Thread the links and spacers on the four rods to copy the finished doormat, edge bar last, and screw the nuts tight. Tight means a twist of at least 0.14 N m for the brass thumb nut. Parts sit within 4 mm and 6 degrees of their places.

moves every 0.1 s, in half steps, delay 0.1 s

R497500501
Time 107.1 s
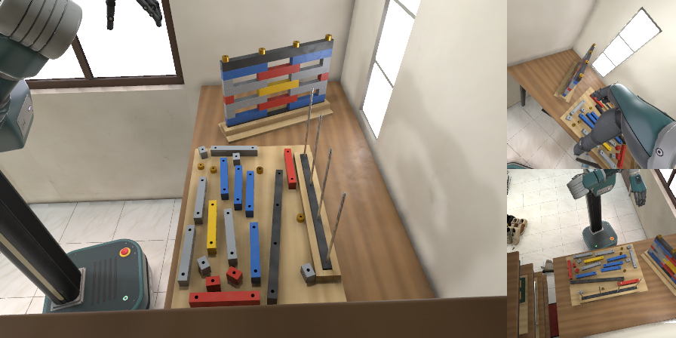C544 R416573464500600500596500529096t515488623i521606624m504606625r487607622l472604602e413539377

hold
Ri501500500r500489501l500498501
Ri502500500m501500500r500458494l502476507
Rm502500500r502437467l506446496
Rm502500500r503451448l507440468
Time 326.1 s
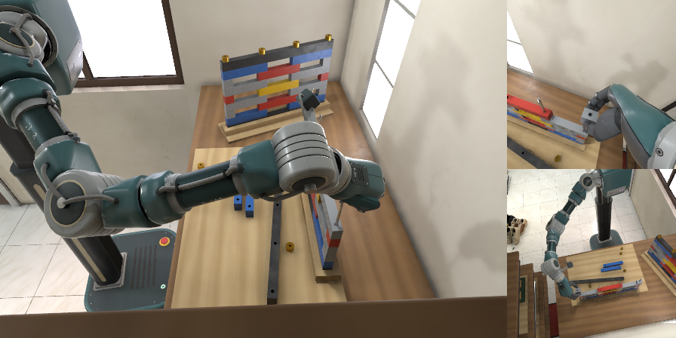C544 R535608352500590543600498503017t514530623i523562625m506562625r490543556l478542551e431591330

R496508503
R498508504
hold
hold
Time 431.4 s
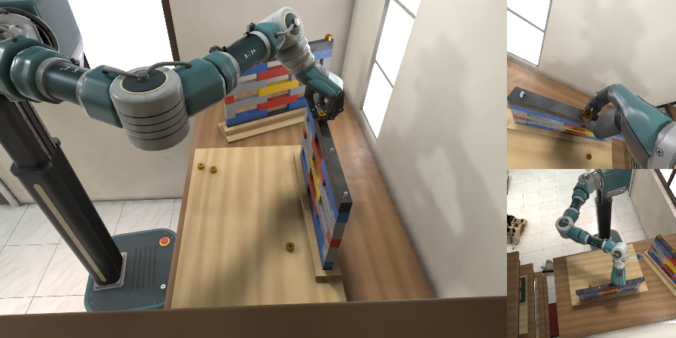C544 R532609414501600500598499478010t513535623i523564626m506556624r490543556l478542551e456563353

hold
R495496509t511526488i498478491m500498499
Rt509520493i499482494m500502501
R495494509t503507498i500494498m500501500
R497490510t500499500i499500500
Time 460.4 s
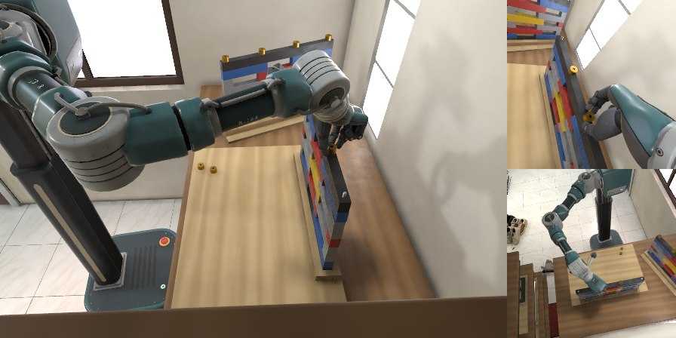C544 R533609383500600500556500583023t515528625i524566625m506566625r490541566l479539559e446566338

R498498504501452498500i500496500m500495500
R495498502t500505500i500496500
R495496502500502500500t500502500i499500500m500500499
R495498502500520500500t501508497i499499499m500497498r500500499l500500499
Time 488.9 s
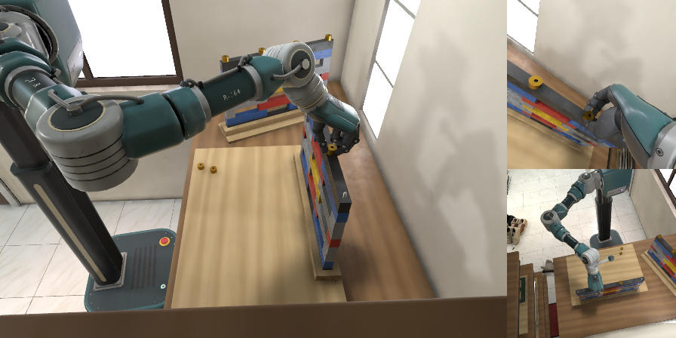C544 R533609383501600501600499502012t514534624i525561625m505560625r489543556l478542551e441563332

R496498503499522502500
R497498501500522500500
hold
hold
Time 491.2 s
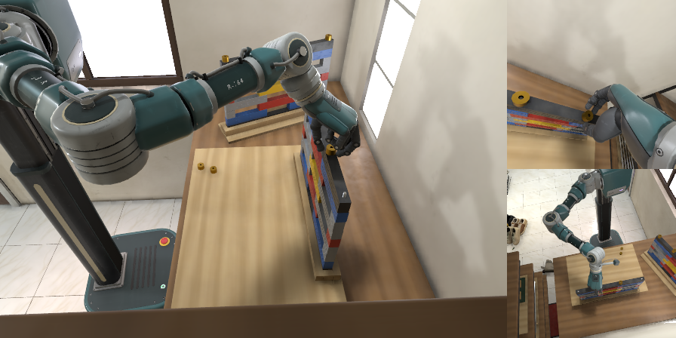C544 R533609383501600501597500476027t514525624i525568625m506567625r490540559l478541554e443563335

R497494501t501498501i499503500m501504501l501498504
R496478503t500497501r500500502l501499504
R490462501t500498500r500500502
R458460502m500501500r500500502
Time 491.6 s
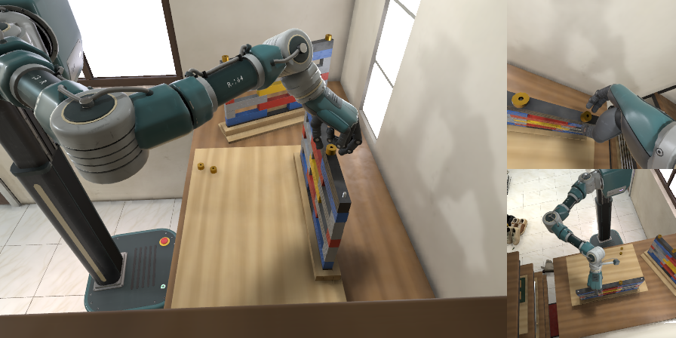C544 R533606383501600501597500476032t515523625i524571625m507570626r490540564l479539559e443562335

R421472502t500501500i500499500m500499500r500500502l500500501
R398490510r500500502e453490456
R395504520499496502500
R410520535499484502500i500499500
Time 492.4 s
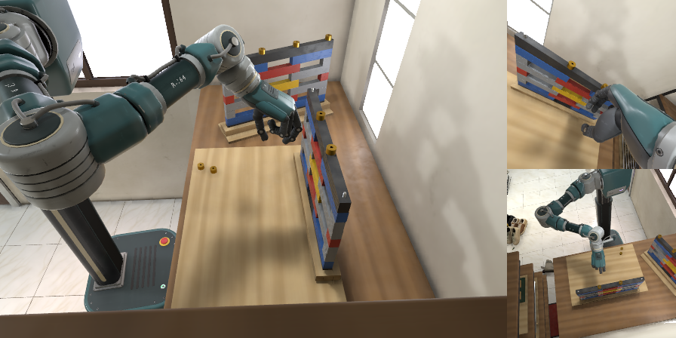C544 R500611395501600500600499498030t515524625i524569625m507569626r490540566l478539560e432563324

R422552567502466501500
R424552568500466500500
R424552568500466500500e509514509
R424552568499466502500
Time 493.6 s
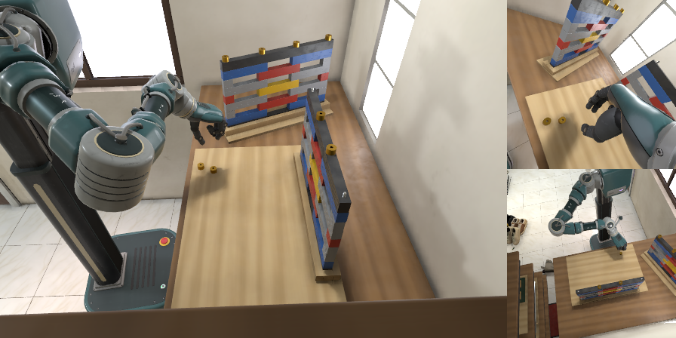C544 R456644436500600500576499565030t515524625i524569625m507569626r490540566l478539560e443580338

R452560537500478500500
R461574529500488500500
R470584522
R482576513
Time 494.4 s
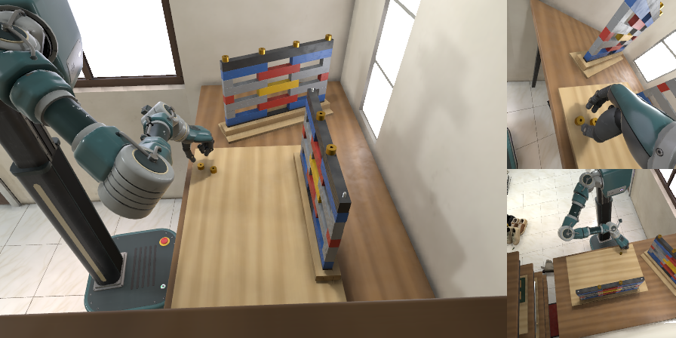C544 R448667443500600500569500573030t515524625i524569625m507569626r490540566l478539560e443595345

hold
R497514501
R497528501
R497540501
R497540501t500503500i500497500m500496500
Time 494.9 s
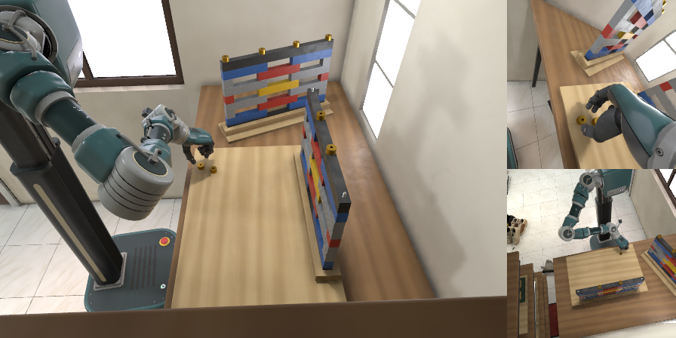C544 R448670443500600501569500573030t515524625i524569625m507569626r490540566l478539560e442598346

R497536501t500506500i500495500m500494500
R497524501i500495500m500494500
Rt500505500i500495500m500494500
R499502502t500505500i500495500m500494500
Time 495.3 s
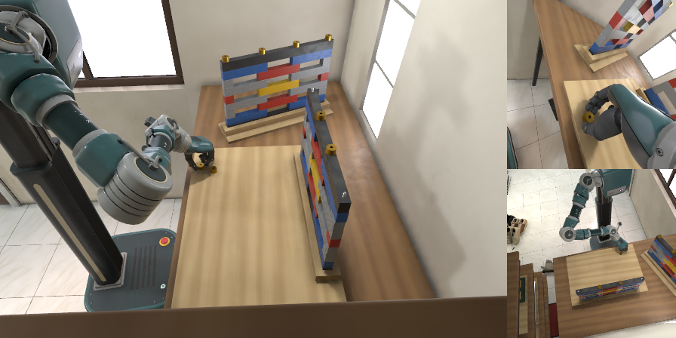C544 R447677443500600501569500573020t515529625i524564625m507563626r490540566l478539560e441601346

Rt500503500i500495500m500499500
Rt500501499i500494500m500500499
R497498501i500496500
R497482501t501510498i499497499m499494498r500500499
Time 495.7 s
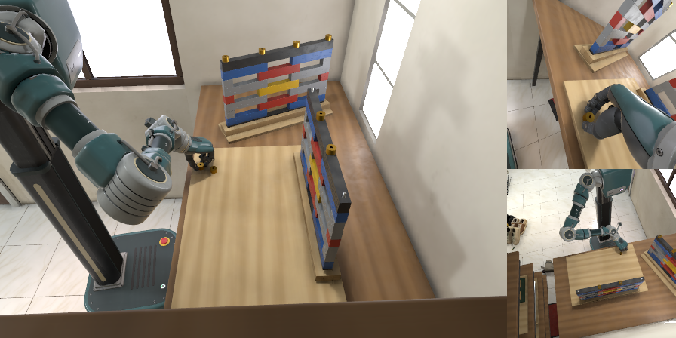C544 R447677443500600501569500573017t515529625i524559626m507562626r490540566l478539560e441601346

R499460502t501516496i498496497m499492497r500500497l501500497e510476494
R508434502t501514497i499496498m500493498e518458492
R521418503500498500500t501514496i499494498m500493498r500500497
R544414504500490500500t501515496i499493498m500492497r500500497l501501497
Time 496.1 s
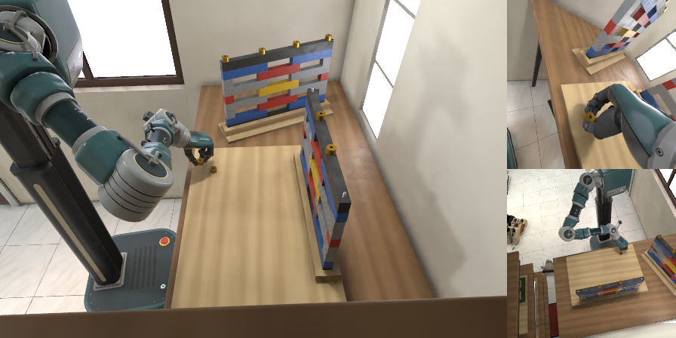C544 R449667443500600501569499573014t515531625i524560625m506561626r490540563l479539557e444594345

R566418504500482500500
R579422505500478500500t501516495i498492497m499491496r500500497l500500498
R586426506500478500500t501517495m499490496r500501497l500500498e523410499
R586426506500478500500l500500498e520414504
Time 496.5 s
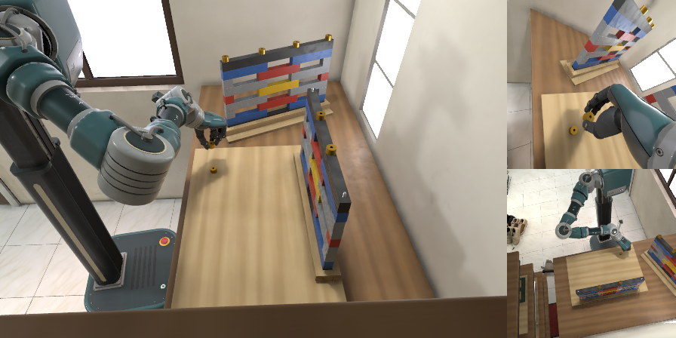C544 R462651443500600501559499581014t515532625i524559625m506561626r490540560l479540554e448577343

R586424506500480500500t501518494r500501498l500501498e517418507
R585424503500480500500i499491497m500490496r500501498
R587426504500480500500l500501499
R587426504500480500500r500501499l500501499
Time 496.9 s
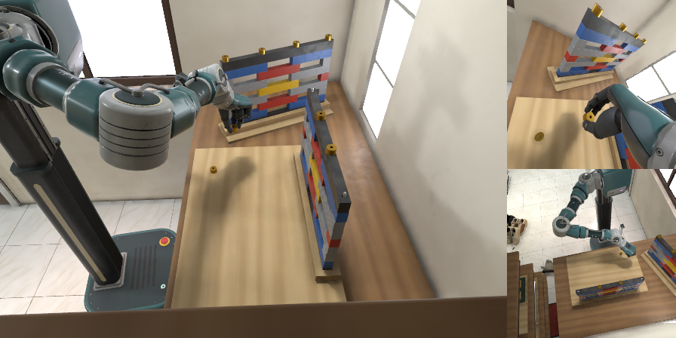C544 R481636444500600501546499589013t515532625i524559625m506561626r490541557l478540552e452562345

R586426506500480500500
R584426505500480500500
R584426505500478500500t501518494i498492497r499501499
R584426505500478500500
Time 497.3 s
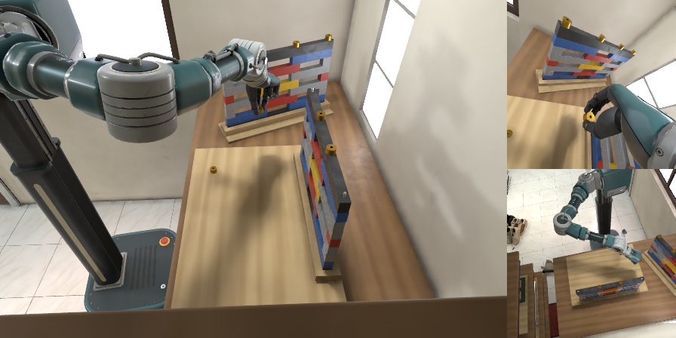C544 R499621444500600501533499594013t515532625i524558625m506561626r490542556l478541551e455558351

R584426505500478500500
R586430506500478500500
R588440505499480497500e530494578
R587460504499486497500e530496587
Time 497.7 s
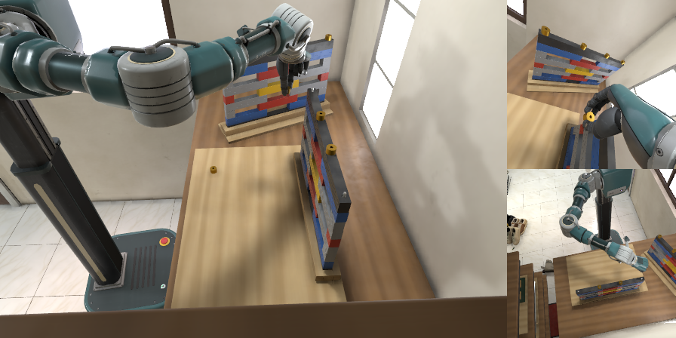C544 R518606445500600501518499598013t515532625i524558625m506561626r489543556l478541551e460557364

R580480503e523502586
R558502502
R536514501
R513512501
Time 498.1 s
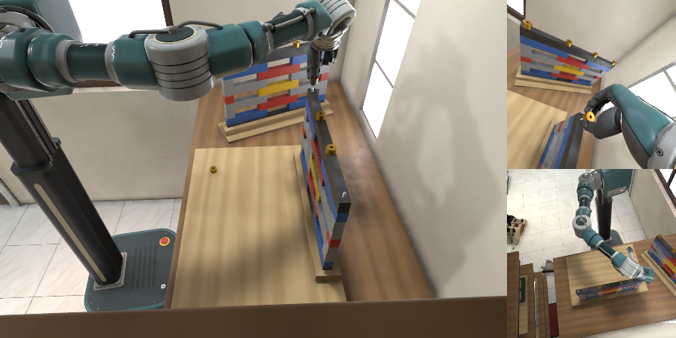C544 R533603446500600501514499599013t515532625i524558625m506561626r489543556l478541551e464558377

R502504501
hold
hold
R483502502500500491500m500489495
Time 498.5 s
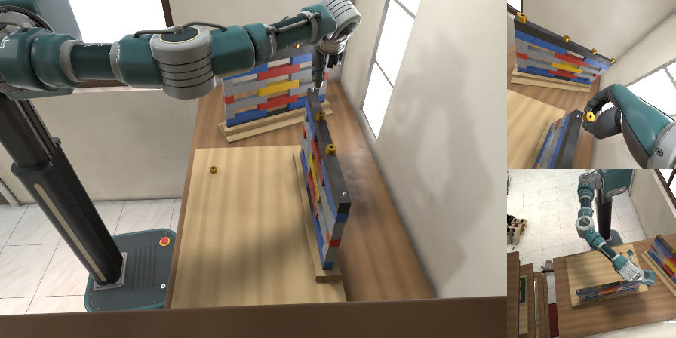C544 R534604446501600501514499599013t515532625i524558625m506561626r489543556l478541551e464559378

R471504502502500485500
R473504499502500488500
R484502500
R493504505
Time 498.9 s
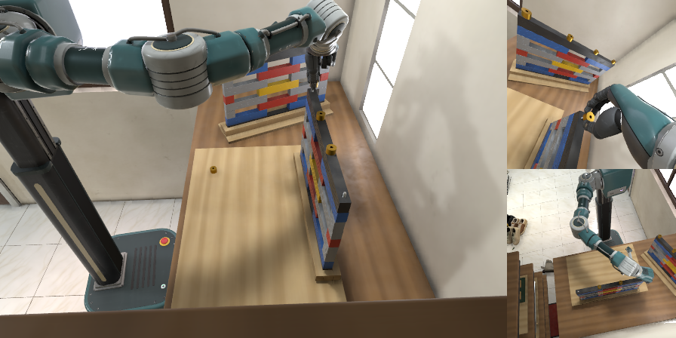C544 R531605445508600502514497599013t515532625i524558625m506561626r489543556l478541551e462559370

R497504505
R496502503
R496502500
R496502500
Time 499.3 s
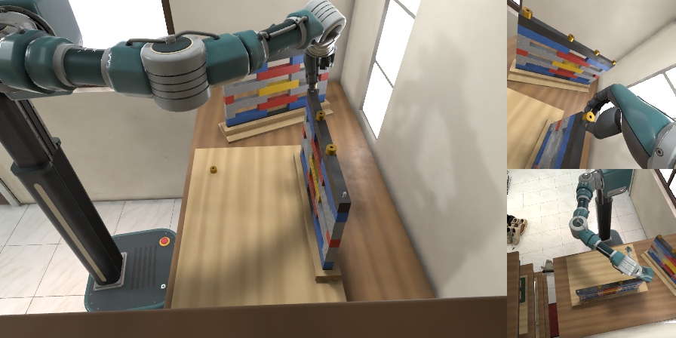C544 R530606446508600502514497599013t515532625i524558625m506561626r489543556l478541551e462559369

R497504501
R498504504
R496504503
R496504503
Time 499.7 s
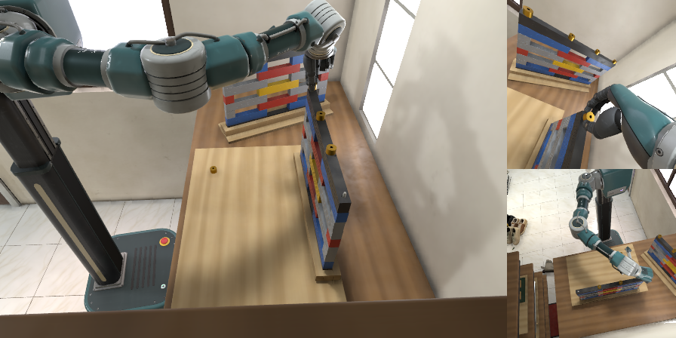C544 R530607446508600502514497599013t515532625i524558625m506561626r489543556l478541551e462560370

hold
hold
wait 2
R497500501
R497504501
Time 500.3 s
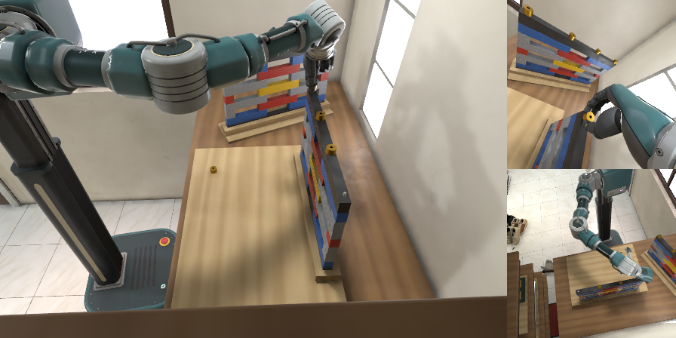C544 R530608446508600502514497599013t515532625i524558625m506561626r489543556l478541551e462560370

hold
hold
hold
R499500502498500508500
R501500503496506516500t500513496i498494498m500491496
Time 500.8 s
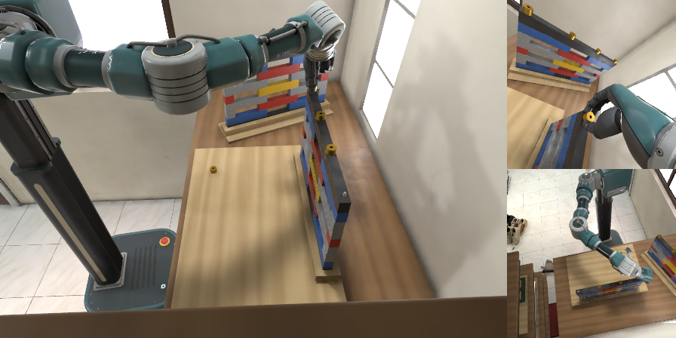C544 R530608446508600502514497599013t515532625i524558625m506561626r489543556l478541551e462561371

R501500503498536512500t500504499i499498500m500497499e501482503
R499500502500570504500t501500500i500501500m500501500
R496500500500584500500t501501500i501501500
R495500502501580498500
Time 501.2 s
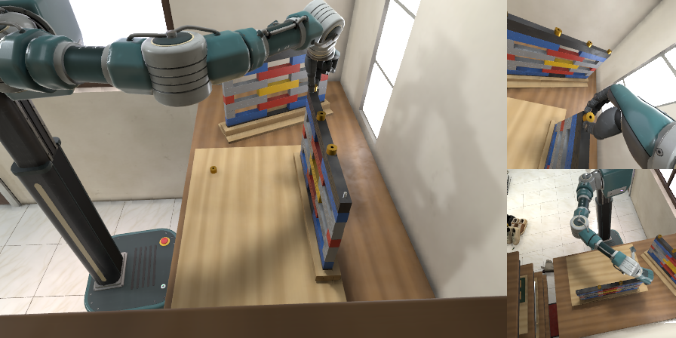C544 R531608446500600500544500590016t515530625i524560626m506562626r489543556l478541551e461554367

R496500503501578498500m500498500e493440501
R496500503500578500500i499498500
R496498503500578500500t500502500e499458527
R496498503500584500500i499498499m500497499
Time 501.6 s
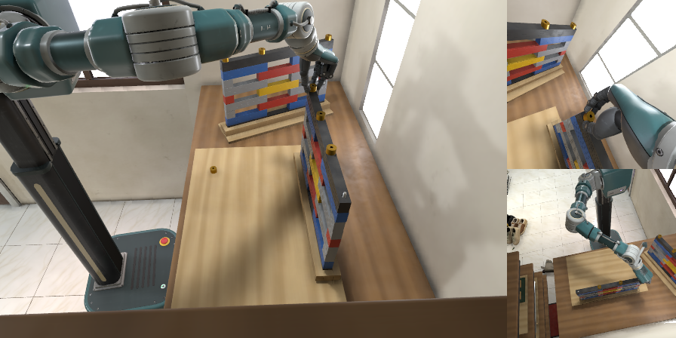C544 R531609446500600500585500553016t515530625i525560626m506563627r489543556l478541551e460543369

R496498503500592500500
R498498504498598499500t500502499i499498499m499496498
R498498504499600497500
R498498504499602497500t501503499
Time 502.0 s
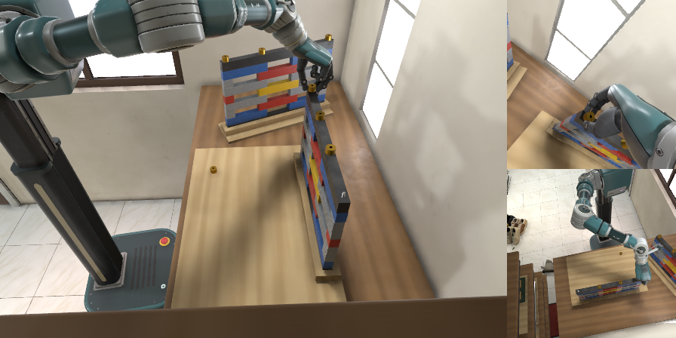C544 R531609446500600500600500491016t515530625i524560625m506562626r489543556l478541551e461539382

R496498503500602500500i500498499m500496499e507516602
R496498503500600500500t501504499
R496498503498600499500t501503499i500499500m500498499
R495500504498576499500t501498499i500505500m500503499
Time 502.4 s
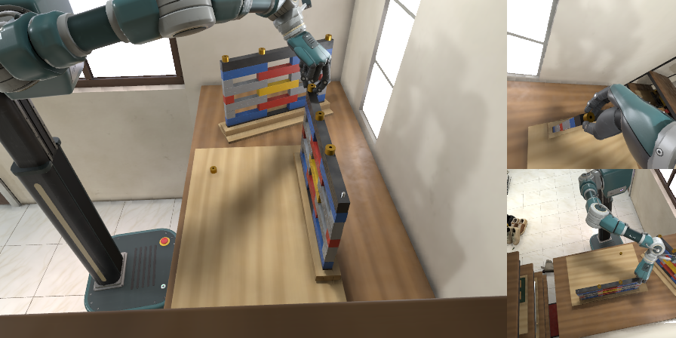C544 R531609446500600500569500427016t515530625i524559625m506562626r489543556l478541551e462544402

R495500504500540500500i500505500
R496500500500488500500t501496500i500505500m501502499e500494496
R496498498499438502500t500498500m501501499
R496498498499408502500m500501499
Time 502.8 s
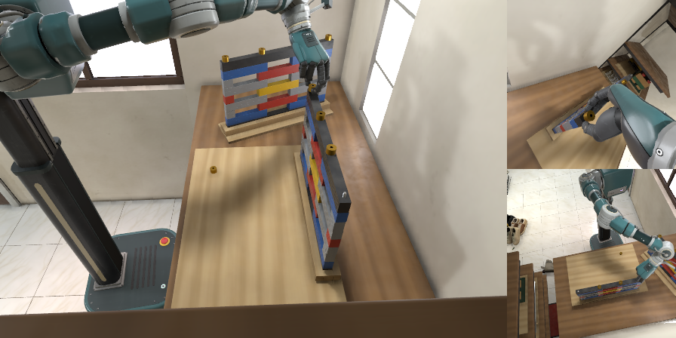C544 R531609447500600499557499418023t516527624i524564625m506566625r489543556l478541551e462544402

R496498500502400501500m500501500e500472400
R496500503502400501500r500498503l501498502
R496498503502398501500m500500501r500498506l501498506
R496498503502398501500t499501500i500501500r500498506e492510411
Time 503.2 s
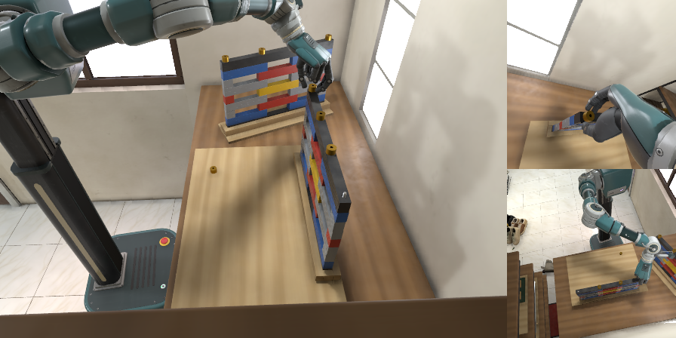C544 R531609446500600499596500474024t516527624i524565625m506567625r490541558l478540552e462540382

R497498501502398501500r500500502
R497498501501404498500r500500502l500500502
R498498499503414499500r500500502l500500502
R500500500503420499500
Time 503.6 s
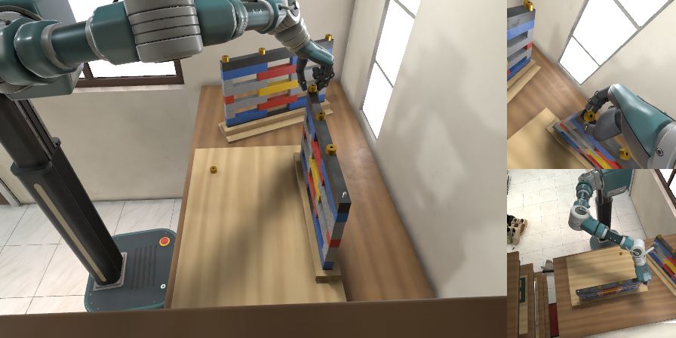C544 R530609446500600499591500542023t515528624i524566625m506566626r490540563l478539557e460545368

R501500503502422501500r500500502l500500502
R499500502502422501500r500500502e510576499
R499498502500420500500e512594516
R498500499500412500500l501500500e513596546
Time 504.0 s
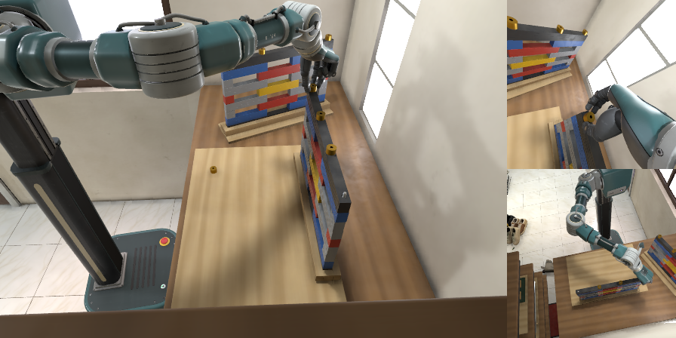C544 R531608446500600500555500583023t515528624i524566625m506566626r490540565l478539560e461559367

R496502500502420501500t500503501i499497501m500495500
R495502502502454501500
R496498503501488498500t500504500i500495500m500495500
R496496500499504497500i500498499m500499499
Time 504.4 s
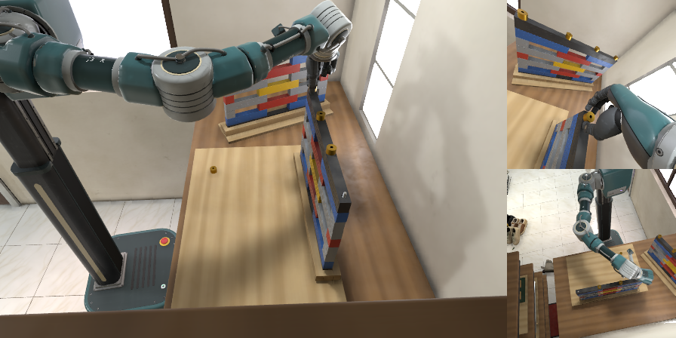C544 R531609446500600501515499599019t515529625i523563626m506562626r490540566l479539560e463567374

R497498501498518499500t501510497i499496498m500497498r500500498l500500498
R498498504498550499500t502515495i499495498m500493496r500500497
R496498503500576500500t502516495i499494498m500491496l501500497
R495496502501586498500t501513496r500500497
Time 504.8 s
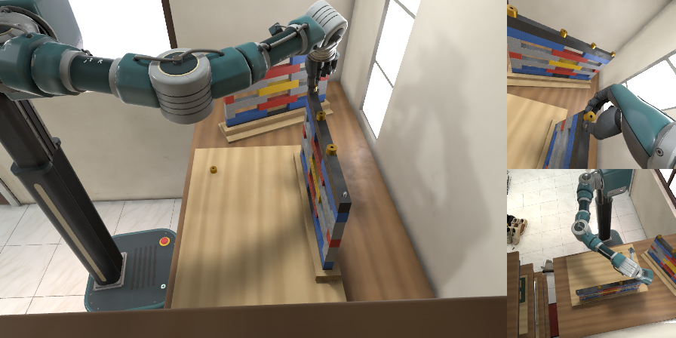C544 R531609446500600500538500593015t515532624i523560624m507562625r490540563l479539558e462565368

R496496503501588498500t501515495i499494498m499490496r500500497l501501497
R498498504500592500500e499486497
R496498503500594500500r500501497l500500498
R498498504498596499500l500500498
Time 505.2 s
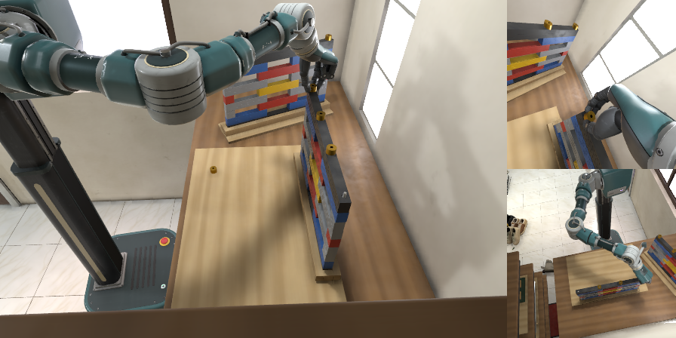C544 R531609446500600500585500552014t515532624i523560624m506562625r490540560l479540555e461561366

R498496504499600497500
R498496504499602497500r500501498l500501498
R497498501500602500500e514486586
R497498501500600500500
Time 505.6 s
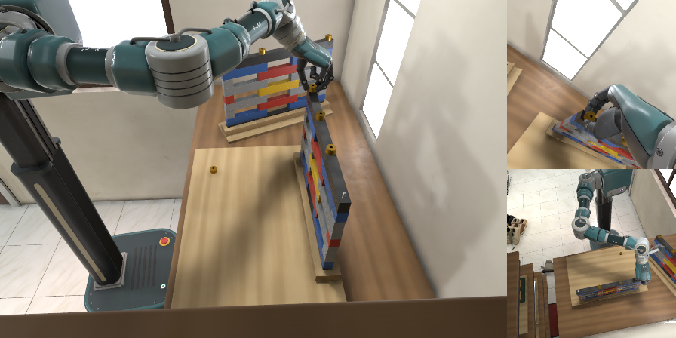C544 R531609446501600500599499485014t515533624i523560624m506562625r490541558l478541552e464559379

R497496501498600499500t501513496r500501499l500501499e505490603
R497496501498600499500t500509497i499497499m500493497
R496496503498600499500
R495498502500574500500t500505499i500498500m500497499
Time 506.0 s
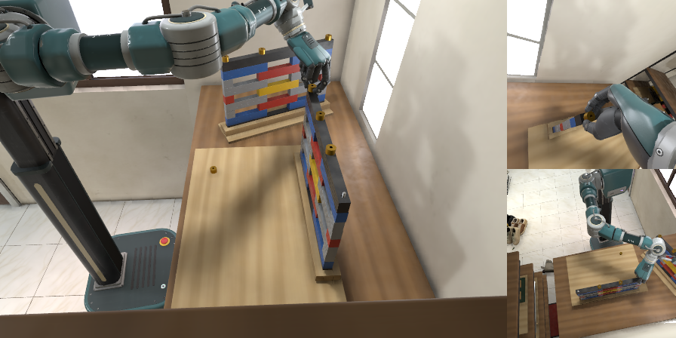C544 R531609446500600500565500424015t515532624i523560624m506562625r490542556l478542551e464559401

R495498502500534500500t500501500i501500500m499500500r500499500l500499501
R495498502500480500500t501499500i500501500m500501500e502494483
R495498502499434502500t501499500i500502500
R496498500499406502500t501498500i500502500m500501500
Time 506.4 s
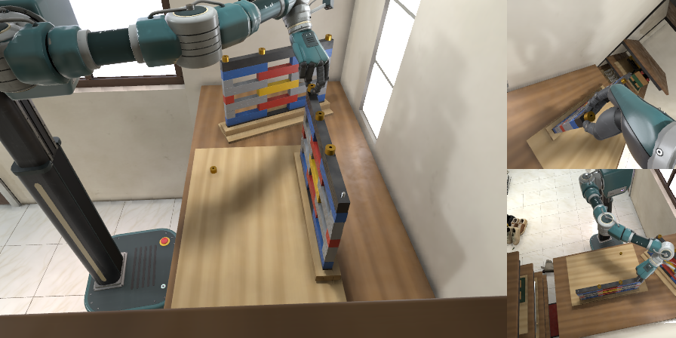C544 R531609447500600500555500417017t515531624i524562625m506565626r490541557l478541552e465558399

R497498501500398500500e500490393
R497498501500398500500t500499500m500501499
R496500503502398501500
R496500503502398501500
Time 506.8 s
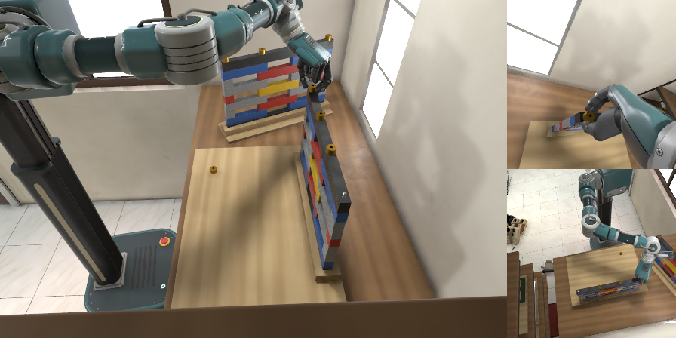C544 R531609446500600499596499473020t515529624i524564625m506565625r490541557l478541552e464557378

R497500501502398501500e484510425
R497498501502400501500i500499500
R497498501502406501500i499500500r500499502l501500501
R497500501502410501500t500499500i500501500r500499504l501499502
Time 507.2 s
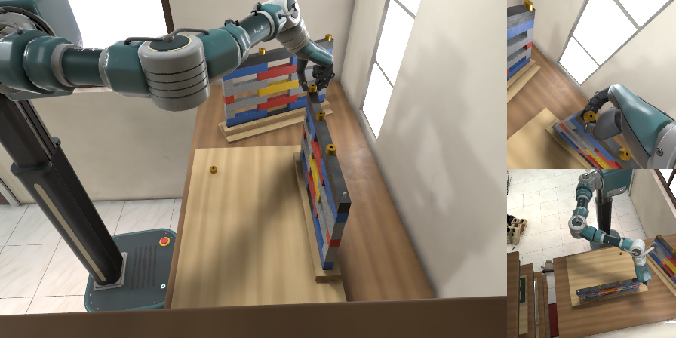C544 R530609446500600499590500543020t515529624i524563625m506566625r490541557l478541552e461560366

R500500500502414501500i500501500r500500503
R500498500503414499500r500500502l500500502
R497500501502412501500i500501500r500500502l500500502
R497500501502410501500
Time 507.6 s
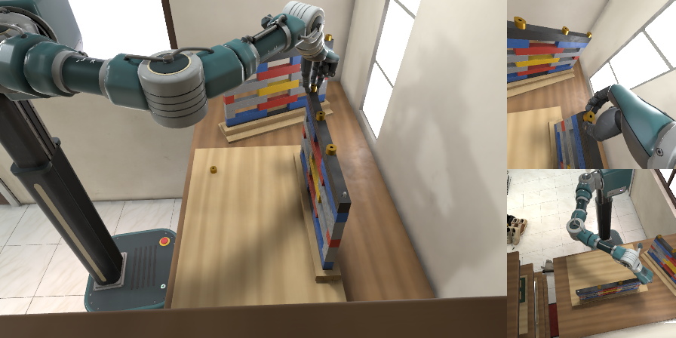C544 R531608446500600500549500587021t515528624i524564625m506566625r490541560l478540555e462566369

R496500503503436499500i500501500r500500502l500500502
R496498503501470498500t500499500r500500502
Rr500500502l500500502
Rr500500502
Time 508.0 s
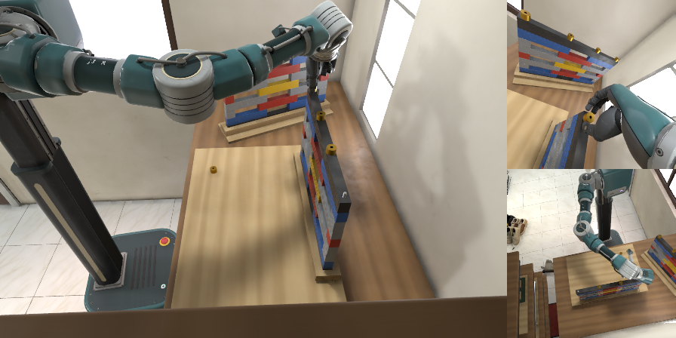C544 R531609446500600501513499599023t515528624i524565625m506566625r490540563l478540557e463568375

Rr500500502l500500502
Rr500500502
Rl501499501
Rl501499501
R497500501500502500500t500504500i500497500m500497500
Rm500496500
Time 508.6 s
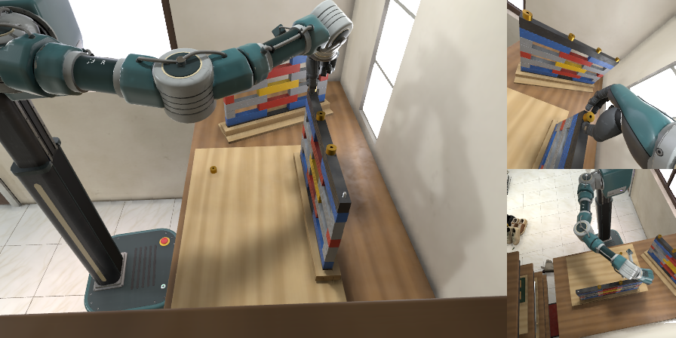C544 R531609446500600501514499599023t515528624i524565625m506566625r490540566l479539560e463568375

R497500501500504500500t500504500i500497500
R496498503500506500500t500501500i500501500m500501500
R496498503498518499500t501507498i499498499m500498499r500500499l500500499e498492487
R496498503498548499500t501514496i499495499m500495498r500500497l500500497
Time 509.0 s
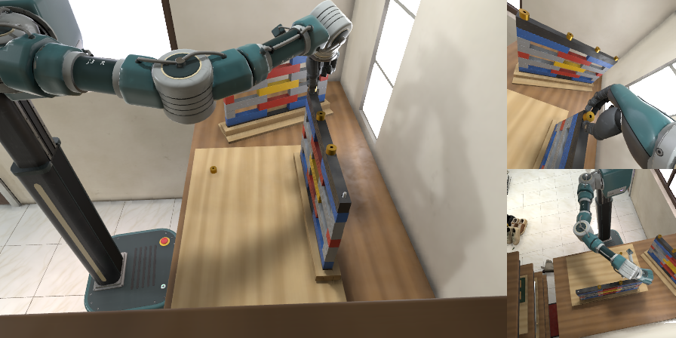C544 R531609446500600501518499598018t515530624i524563625m506563625r490540566l479539560e463568373

R496498503498576499500t501516495i499494498m500493497l501500497
R495498502501588498500i499493498r500500497
R495498504501588498500m499493498r500500497l501501497
R495498504501590498500t503514495
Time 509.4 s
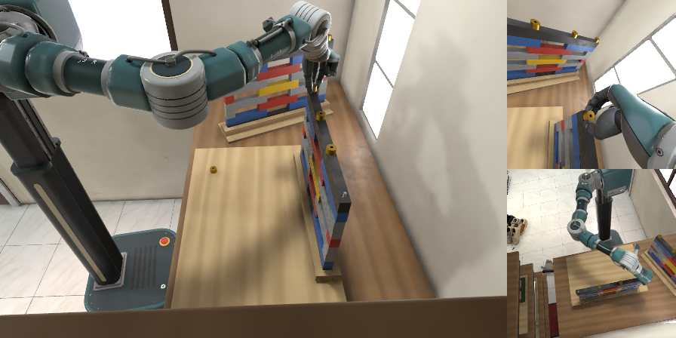C544 R531609446501600500564500577014t514533624i523562625m507562624r491540562l479539556e461563365

R498498504500594500500r500500497l500500498e505488516
R498498504500596500500r499500497l500500498
R498498504500600500500
R498498504498600499500
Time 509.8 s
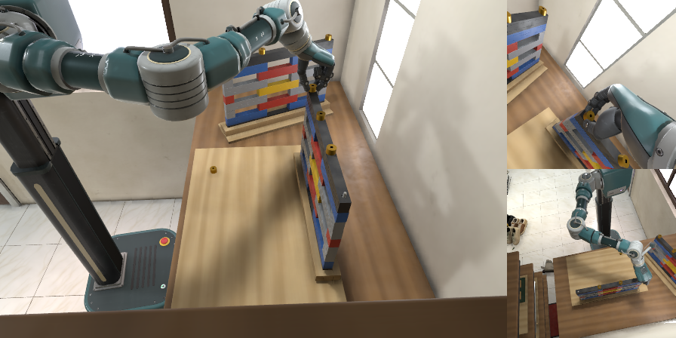C544 R531609446500600500598500521014t515533623i523562625m506562625r490540559l479540553e462561371

R498498504498602499500t502514496m500493497r500501498l500501499e514490586
R496498503498602499500
R496498503498602499500e506486606
R496498503499602502500i499493498r500501499l500501499
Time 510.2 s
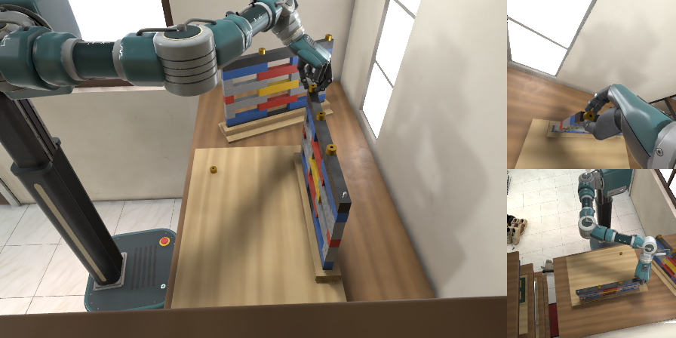C544 R531609446501600500588499452014t515533624i523561625m506562625r490541557l478541552e465559389

R496496503499600502500t502513496
R495498502499574502500t501506498i500497499m500497499
R495498502499536502500t501500500i500501500m500501500r500499500l500499501
R493498501499484502500t500499500
